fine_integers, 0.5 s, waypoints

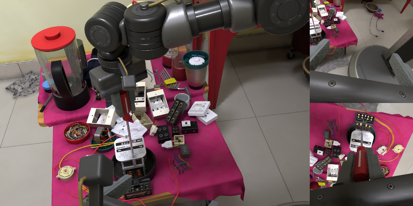R 433 -298 283, 0 0 -100, 87 49 0, 20. L 369 45 428, -45 -74 -49, -87 50 5, 110. Camera 371 296 808, -1 -75 -66, -99 8 -9
43335,-29769,28336,15799,27135,-38,2023,36872,4541,42812,11000,-18350,5782,11000

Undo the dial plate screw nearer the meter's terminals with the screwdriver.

42840,-30558,28328,-904,31369,-40,0,36879,4541,42793,11000,-18351,5782,11000
